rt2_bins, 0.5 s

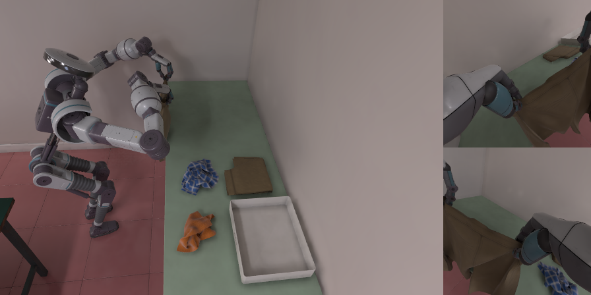R 593 -120 320, 17 15 -97, 97 -18 14, 0, tips 22 52 151, 29 72 155, 6 67 152. L 696 149 316, 1 -23 -97, -85 51 -13, 0, tips 23 -51 151, 29 -71 154, 6 -67 152. Base. Camera 137 -1584 1371, 38 62 -69, 88 -47 6

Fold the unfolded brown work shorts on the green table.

0 165 114 96 125 120 128 255 128 128 128 128 128 128 128 128 128 164 114 96 124 120 128 255 128 128 128 128 128 128 128 128 128 128 128 128
